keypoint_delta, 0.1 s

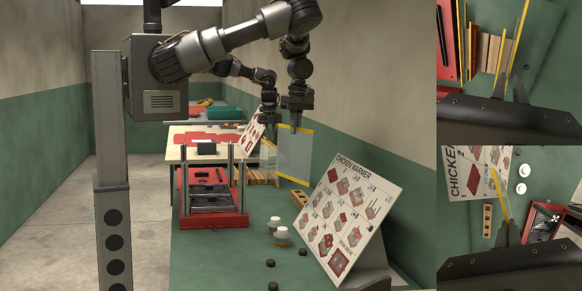R 263 223 1368, -5 100 -3, -88 -6 -47, 3. L 255 353 1949, 4 100 1, 99 -4 9, 16. Base. Camera 566, 0 20 98, 100 0 0

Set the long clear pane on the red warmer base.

R500500500496499498504499503 L501523492501500498501501497 B500500500
